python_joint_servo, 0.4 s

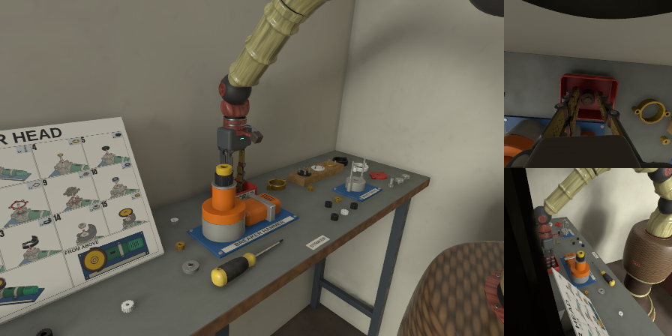R joints 23 42 25 65 0 48 -15, 685 -277 33, 0 0 -100, -14 -99 0, 37. Torso joints 262. Camera 212 401 411, 49 -80 -36, -85 -53 3
arm.servo_j([0.403, 0.729, 0.432, 1.142, 0.004, 0.836, -0.268])
arm.gripper.move(0.037)
torso.move(0.262)

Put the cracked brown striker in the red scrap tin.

arm.servo_j([0.404, 0.705, 0.425, 1.151, 0.004, 0.856, -0.269])
